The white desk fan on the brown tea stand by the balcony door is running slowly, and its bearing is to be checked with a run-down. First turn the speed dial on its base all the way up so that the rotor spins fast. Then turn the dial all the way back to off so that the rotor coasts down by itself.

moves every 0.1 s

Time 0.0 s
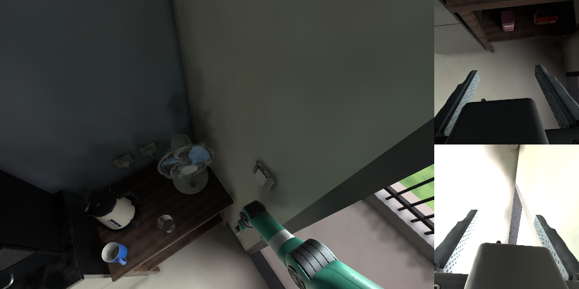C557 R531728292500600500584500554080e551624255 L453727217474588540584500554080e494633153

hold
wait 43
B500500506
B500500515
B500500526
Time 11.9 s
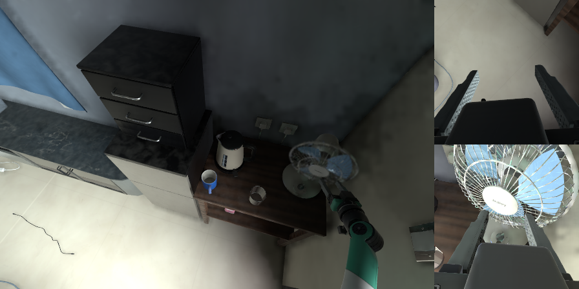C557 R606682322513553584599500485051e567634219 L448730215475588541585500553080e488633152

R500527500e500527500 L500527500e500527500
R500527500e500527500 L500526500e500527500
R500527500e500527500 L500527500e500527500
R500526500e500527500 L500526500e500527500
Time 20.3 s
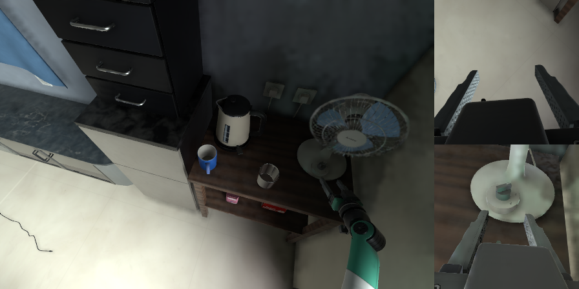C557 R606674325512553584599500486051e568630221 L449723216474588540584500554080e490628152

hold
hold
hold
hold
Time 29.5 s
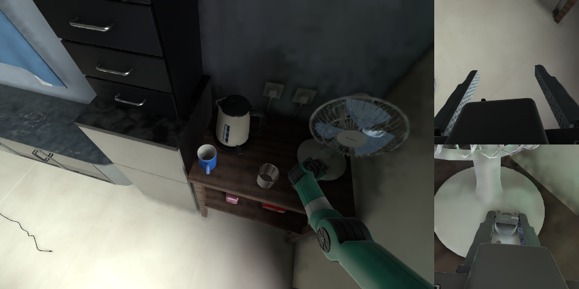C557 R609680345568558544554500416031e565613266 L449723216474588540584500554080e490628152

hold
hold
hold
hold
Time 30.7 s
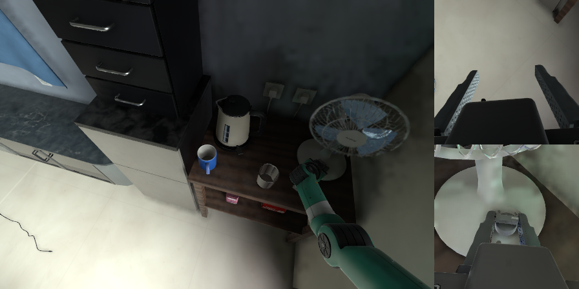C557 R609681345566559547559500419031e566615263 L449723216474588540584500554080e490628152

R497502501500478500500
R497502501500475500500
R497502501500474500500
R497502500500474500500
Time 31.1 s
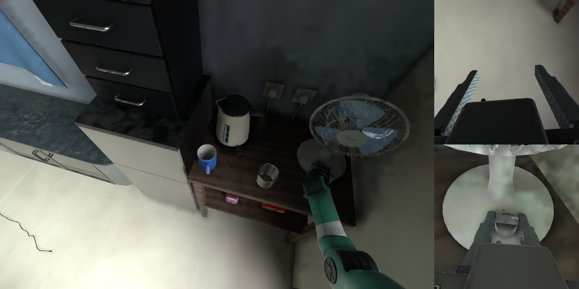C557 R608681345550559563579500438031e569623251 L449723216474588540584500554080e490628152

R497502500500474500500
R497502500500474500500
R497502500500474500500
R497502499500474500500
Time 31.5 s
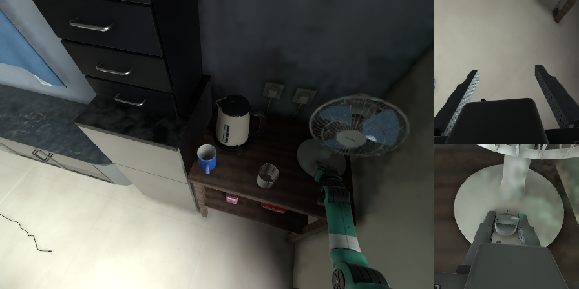C557 R607681346528559576594500465031e573625244 L449723216474588540584500554080e490628152

R498502499500475500500
R498502499500475500500
R498502499500475500500
R498502499500478500500
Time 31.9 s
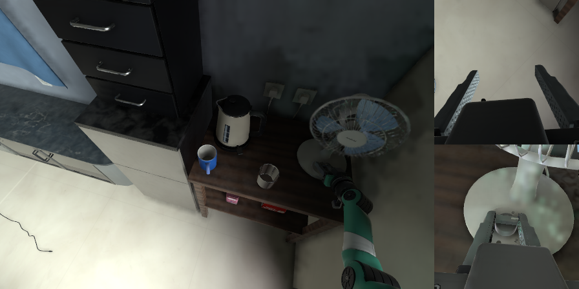C557 R607680346506559581600500493031e578625243 L449723216474588540584500554080e490628152

R498501499500483500512
hold
R500502499499497500500
R501501499499504500500
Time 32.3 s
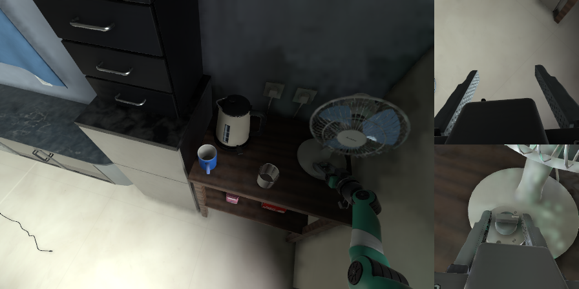C557 R607681346497559581600500503043e581623245 L449723216474588540584500554080e490628152

R501501500499510500500
R501501500500516500500
R501500500500521500500
R501500500500524500500
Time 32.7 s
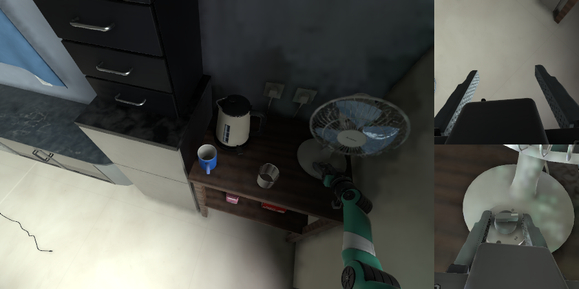C557 R607681345512560579599500485043e578625243 L449723216474588540584500554080e490628152

R501499500500526500500
R501499500501526500500
R501498500501526500500
R502498500501527500500
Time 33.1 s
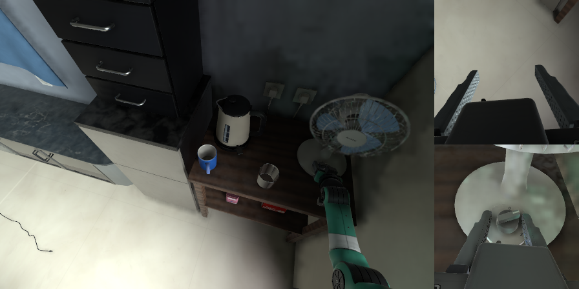C557 R607681345534560573591500458043e573625244 L449723216474588540584500554080e490628152

R503498500501527499500
R503498499501527499500
R503498499501527499500
R503499499501527500500
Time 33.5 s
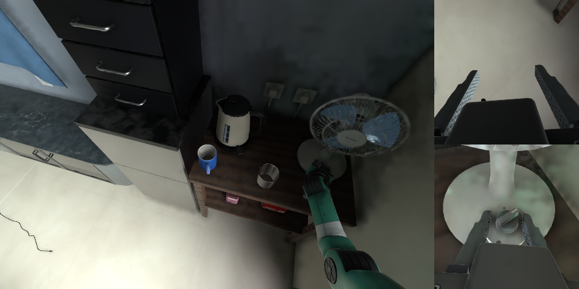C557 R608681345554559559574500433043e569623251 L449723216474588540584500554080e490628152

R502499499500526500500
R501499499500522500500
R500498499500517500486
hold
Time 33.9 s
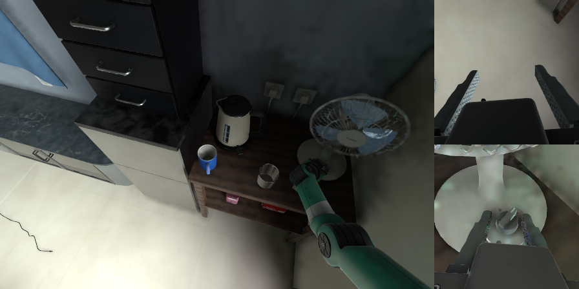C557 R608681345567559545556500417043e566615263 L449723216474588540584500554080e490628152

R500499499500503500500
R501500499500496500500
R500500501500491500500
R499501502500485500496
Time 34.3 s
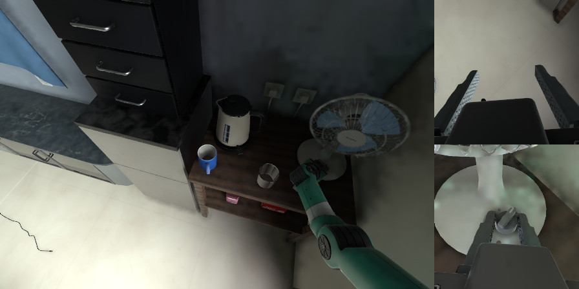C557 R608681345565559547559500419031e566616262 L449723216474588540584500554080e490628152

R499501502500480500500
R499501502500476500500
R499501502501475500500
R499501502501475500500
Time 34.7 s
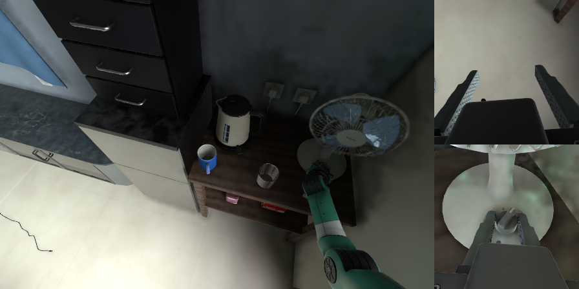C557 R608681345551559563578500437031e569623251 L449723216474588540584500554080e490628152

R498501501501475500500
R498501501500475500500
R498501501500475500500
R499501501500475500500
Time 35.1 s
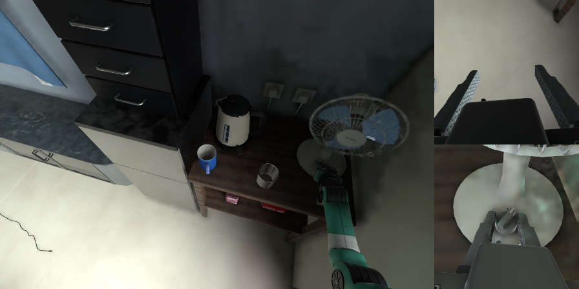C557 R607681345530559575593500463031e572625244 L449723216474588540584500554080e490628152

R499501501501476500500
R499501501501476500500
R499501500500476500500
R498501500500475500500
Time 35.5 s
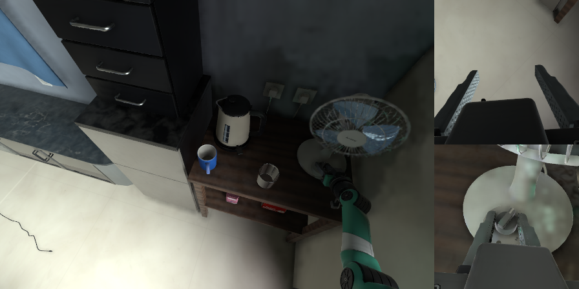C557 R607681345508559580599500490031e577625243 L449723216474588540584500554080e490628152

R498501500500476499500
R499501500500480499500
R499501500500485500500
R500501500500491500500
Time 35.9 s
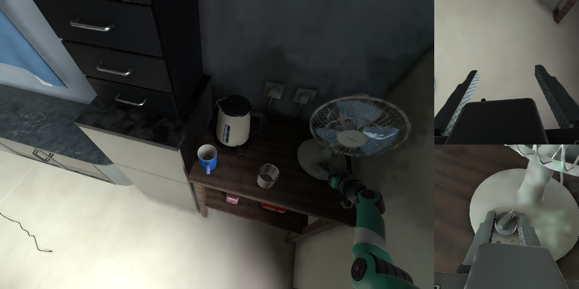C557 R606681346490559580599500512031e583622247 L449723216474588540584500554080e490628152

hold
hold
hold
hold
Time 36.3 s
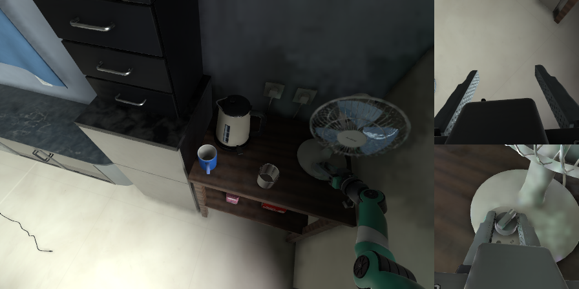C557 R606681346489559580599500514031e584622248 L449723216474588540584500554080e490628152

hold
hold
hold
hold
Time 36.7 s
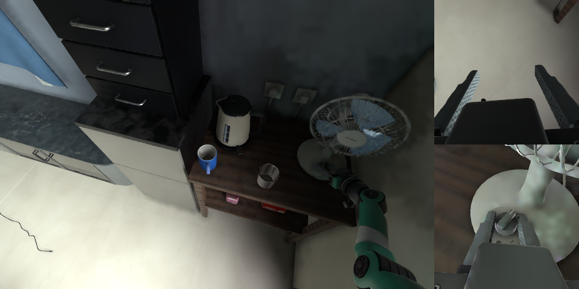C557 R606681346489559580599500514030e584622248 L449723216474588540584500554080e490628152

hold
hold
hold
R500500498500499500533
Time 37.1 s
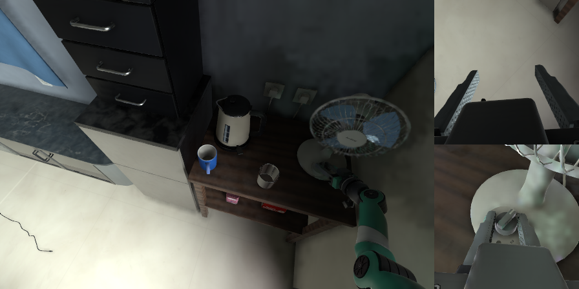C557 R606681346488559580599500514030e584622248 L449723216474588540584500554080e490628152

R501499497
R501497492
R502495486500501500500
R499492472502506500500
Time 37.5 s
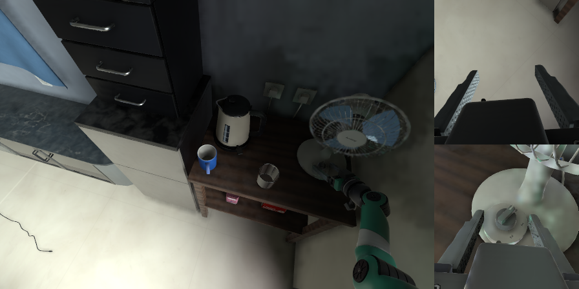C557 R607680343489558580599500514063e584623245 L449723216474588540584500554080e490628152

R497489458504511500500
R495486444506517500500
R494484438507519500500
R494484443507518500500
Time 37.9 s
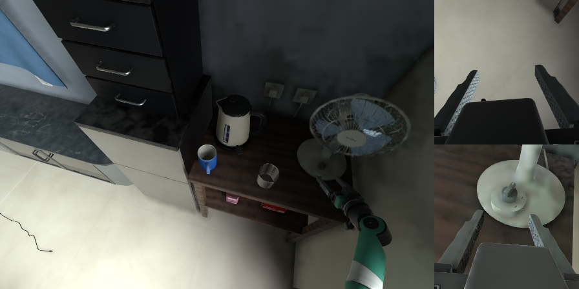C557 R605675325503554584600500496063e572629227 L449723216474588540584500554080e490628152

R495486453506515500500
R497490470504510500500
hold
hold
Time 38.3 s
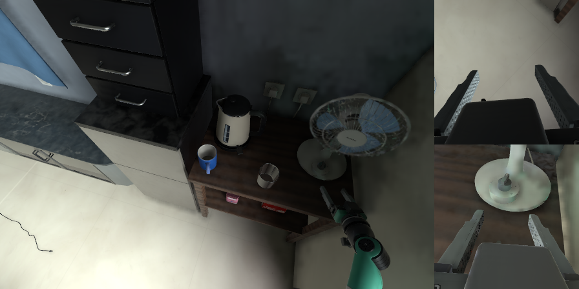C557 R604672315513550585599500485063e563630213 L449723216474588540584500554080e490628152

hold
hold
hold
hold
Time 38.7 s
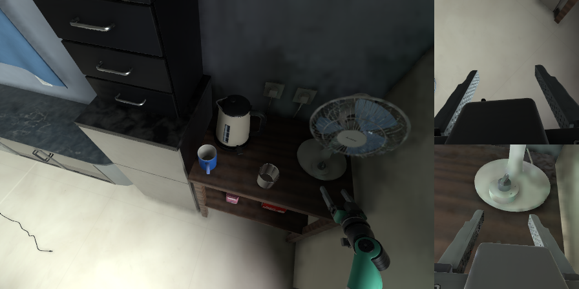C557 R604672315513550586599500485063e562630213 L449723216474588540584500554080e490628152

hold
hold
hold
hold
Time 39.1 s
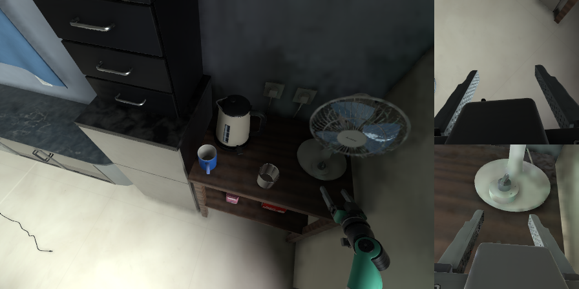C557 R604672315513550586599500485063e562630213 L449723216474588540584500554080e490628152

hold
hold
hold
hold
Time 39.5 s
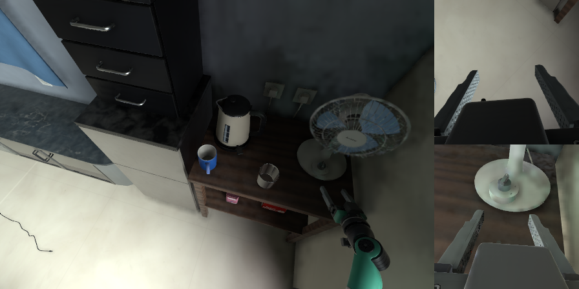C557 R604672315513550586599500485063e562630213 L449723216474588540584500554080e490628152

hold
hold
hold
hold
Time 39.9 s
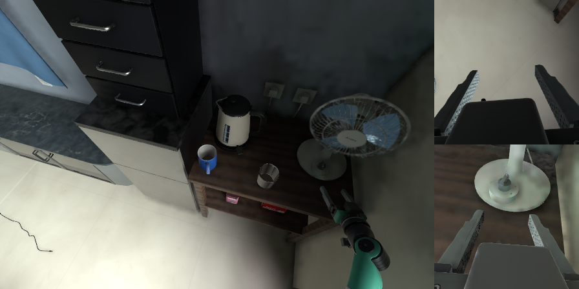C557 R604672315513550586599500485063e562630213 L449723216474588540584500554080e490628152

hold
hold
hold
hold
